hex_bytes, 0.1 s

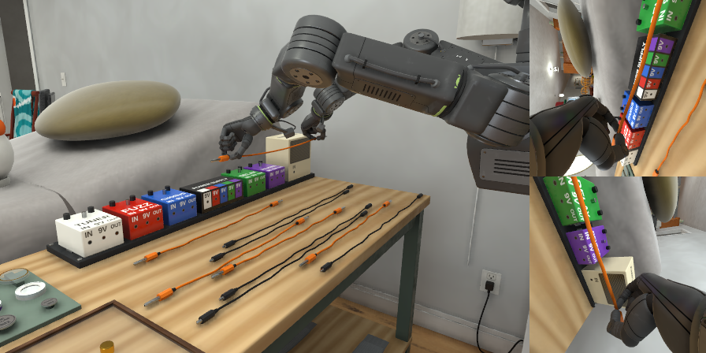R 169 199 1267, 40 77 50, -78 0 62, 0, tips 15 30 90, 16 45 92, 6 36 57, -8 35 50, -18 34 45. L -93 197 948, -42 76 -49, 76 0 -65, 0, tips 14 -30 91, 16 -45 92, 5 -37 56, -8 -35 51, -18 -34 45. Base. Camera 1135, 0 25 97, 100 1 0

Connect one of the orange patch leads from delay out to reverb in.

8087FC7F2800800800FFF8008008008008008008008008008008008008008008007F580580B800800800FFE8008008008008008008008008008008008008008008007FD8077FF
